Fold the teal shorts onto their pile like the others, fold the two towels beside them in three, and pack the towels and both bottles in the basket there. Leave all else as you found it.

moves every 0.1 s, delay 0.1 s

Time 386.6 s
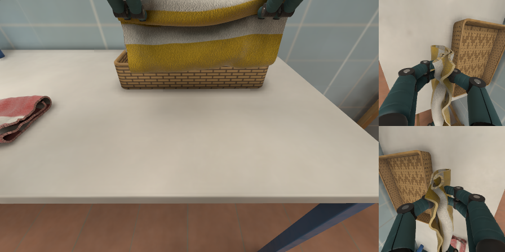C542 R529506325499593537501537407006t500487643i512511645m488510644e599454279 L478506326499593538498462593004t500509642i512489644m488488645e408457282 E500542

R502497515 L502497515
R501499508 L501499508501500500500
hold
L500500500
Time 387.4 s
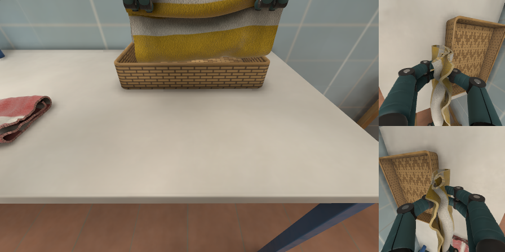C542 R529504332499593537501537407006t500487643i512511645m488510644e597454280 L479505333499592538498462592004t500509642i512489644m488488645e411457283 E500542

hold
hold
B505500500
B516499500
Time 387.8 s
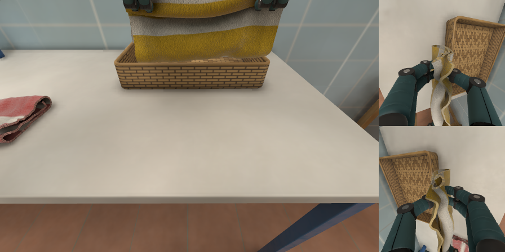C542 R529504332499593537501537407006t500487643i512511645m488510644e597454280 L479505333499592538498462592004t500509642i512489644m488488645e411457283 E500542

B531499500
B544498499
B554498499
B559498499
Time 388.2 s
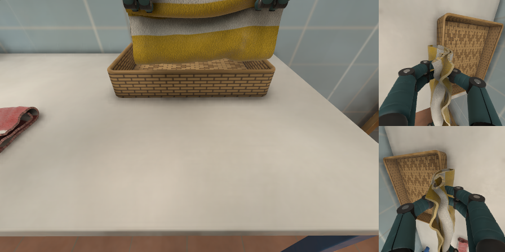C542 R529504332499593537501537407006t500487644i512511645m488510644e597454280 L478505333499592538498462592004t500509642i512489644m488488645e411457283 E500542

B559497500
B555497500
B548498500
B537499499
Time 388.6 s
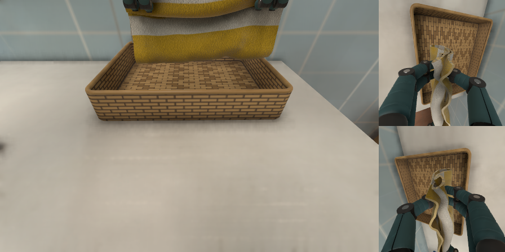C542 R529504332499593537501537407006t500487644i512511645m488510644e597454279 L478505333499592538498462592004t500509642i512489644m488488645e411457282 E500542

B524499499
R499498496
L500498496
hold
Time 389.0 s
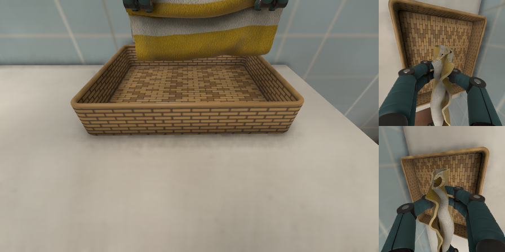C542 R529504332499593537501537407006t500487644i512511645m488510644e597454279 L478505333499592538498462592004t500509642i512489644m488488645e411457282 E500542

hold
hold
hold
hold
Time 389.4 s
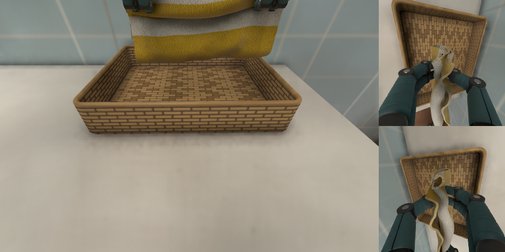C542 R529504332499593537501537407006t500487644i512511645m488510644e597454279 L478505333499592538498462592004t500509642i512489644m488488645e411457282 E500542

hold
hold
hold
hold
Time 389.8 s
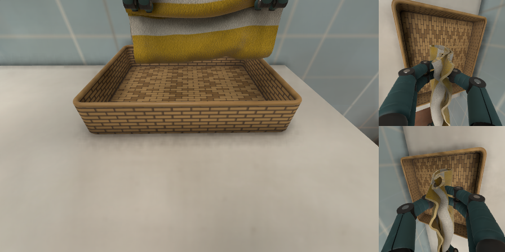C542 R529504332499593537501537407006t500487644i512511645m488510644e597454280 L478505333499592538498462592004t500509642i512489644m488488645e411457283 E500542

hold
hold
hold
hold
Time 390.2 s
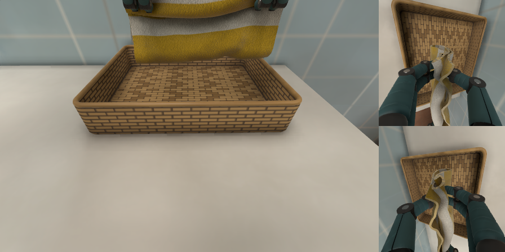C542 R529504332499593537501537407006t500487644i512511645m488510644e597454280 L478505333499592538498462592004t500509642i512489644m488488645e411457283 E500542

hold
hold
hold
hold
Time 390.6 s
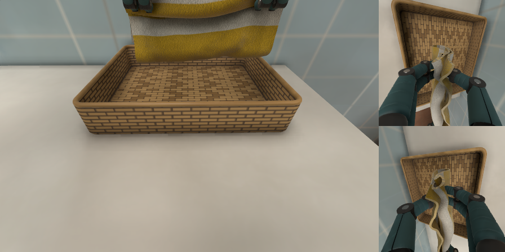C542 R529504332499593537501537407006t500487644i512511645m488510644e597454280 L478505333499592538498462592004t500509642i512489644m488488645e411457283 E500542

hold
hold
hold
hold
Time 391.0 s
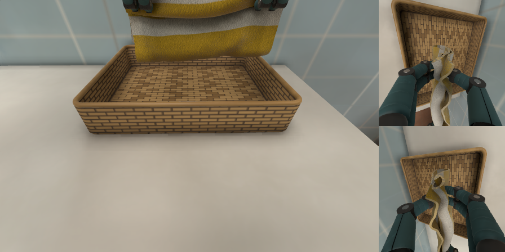C542 R529504332499593537501537407006t500487644i512511645m488510644e597454280 L478505333499592538498462592004t500509642i512489644m488488645e411457283 E500542

hold
hold
R500500505501500500500 L500500505
R500501511 L500501511501500500500
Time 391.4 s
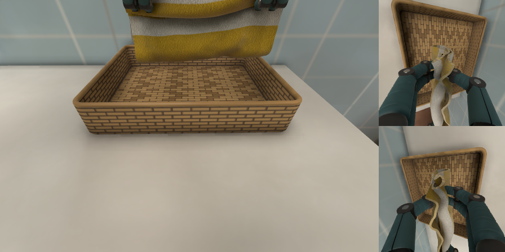C542 R529504333499593538501538407006t500487644i512511645m488510644e597454280 L478505334499592538498462592004t500509642i512489644m488488645e411457283 E500542

R500502517502500500500 L500502517502500500500
R500504521503500500500 L500504521503500500500
R500505523503500500500 L500505522
R500506523503500500500 L500506521502501499500
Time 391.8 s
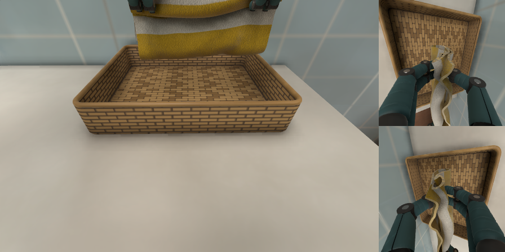C542 R529506342499591541501541409006t500487644i512510645m488510644e594456281 L478507342498591541498459591004t500510642i512490644m488488645e414458284 E500542

R501506521503500500500 L500506521503501499500
R500507520503500500500 L500507521503500500500
R500508520503500499500 L500508520503500500500
R500509520503499499500 L500509519503500500500
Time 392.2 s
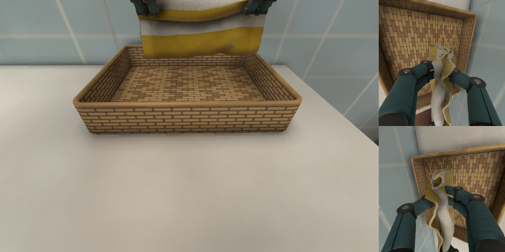C542 R529509351499590544501544410006t500487644i512510645m488510644e590458283 L478510351499590544499456590004t500510642i512490644m488488645e417461285 E500542

R500509519503500500500 L500510518503500500500
R500510518503500500500 L501510518
R501511518 L500510519502500500500
R500512519502500500500m500485494 L500511519502500500500i500515494
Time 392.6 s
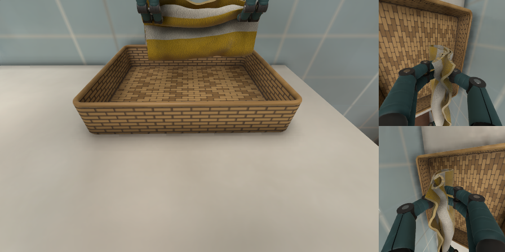C542 R529513359500588547501547412006t500487644i512510645m488510644e587462285 L478514359499588547499453588004t500510642i512490644m488488645e420463286 E500542

R500513520 L500514520502500500500
R500515519502500500500 L500515520502500500500
R500517518 L500516518t500482490i500515493
R500518515502500500500i500484493 L500517515502501500500
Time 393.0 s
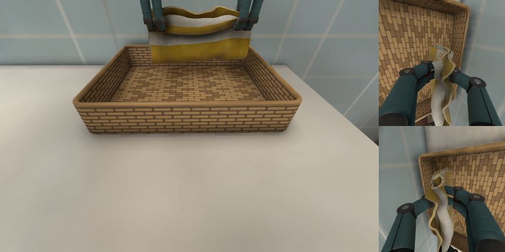C542 R529520368499587548501548413006t500487644i512510645m488509644e581466287 L478521368499588548499452588004t500510642i512490645m488488645e426467287 E500542

R500518510 L500518510
R500519505 L500519506
R500521500t500522488 L500521501501500500500
R500522497 L500522497
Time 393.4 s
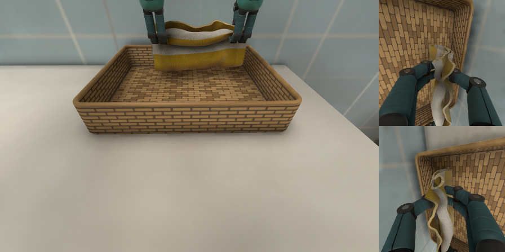C542 R529529371499587549501549413006t500487644i512510644m488509644e579471287 L478530370499587550499450587004t500510642i512490645m488488645e428472287 E500542

R500519493 L500520493
R500517490 L500516489499500499500
R501513485499500500500 L499513484
R500511480498500500500 L499511480498500500500
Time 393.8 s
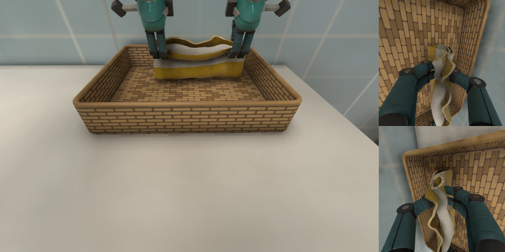C542 R529536366499587549501549413006t500487644i512510644m488509644e581474286 L478537366500587549499451587004t500510642i512490645m488488645e425476286 E500542

R500510479498500500500e511500496 L500511479497500500500
R500511480497500500500 L500512479497500500500
R500512481 L500512480497500501500
R500514481497499500500 L499513482497500501500
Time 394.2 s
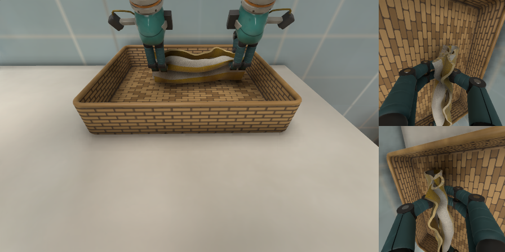C542 R529541357499589546501546411006t500487644i512510645m488509644e586475284 L478542357499589546499454589004t500510642i512490645m488488645e421478285 E500542

R501514482497500500500 L500514483497500500500
R500514484497500500500 L500515484497500500500
R500516484496500500500 L500516484496500500500
R500515485496500500500 L500515485496500500500
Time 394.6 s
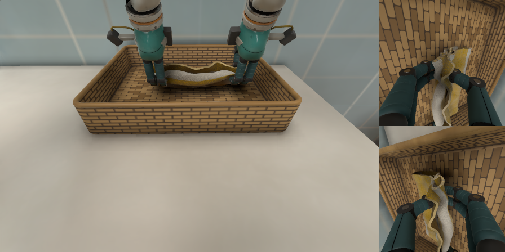C542 R529548350499591542501542409006t500487644i512510645m488510645e588478283 L478549349499591541499459591004t500510642i512490645m488488645e419481283 E500542

R500513488496500500500 L500512488496500500500
R500510492497500500500 L500509492497500500500
R500505496498500500500 L500505496498500500500
L500502498
